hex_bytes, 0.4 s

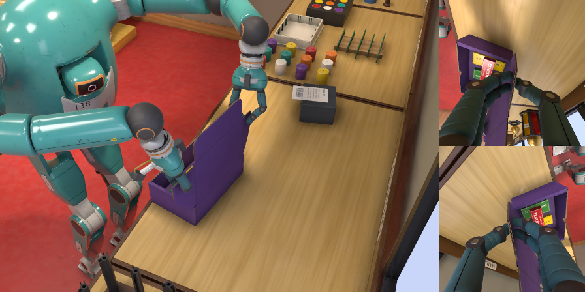R -90 752 677, 23 96 17, -58 0 81, 0, tips 0 -7 145, 12 7 146, -12 9 146. L 66 747 906, -7 95 -29, 96 -1 -26, 0, tips 0 9 144, 12 -6 145, -12 -8 146. Base. Camera 933, 0 68 73, 100 1 0

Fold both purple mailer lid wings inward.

7D78CB80F9D17FDDC2FFF80080080080080B80F8007F07FE7D37408146327FE236FFF8008008008007E9811800811803800800800
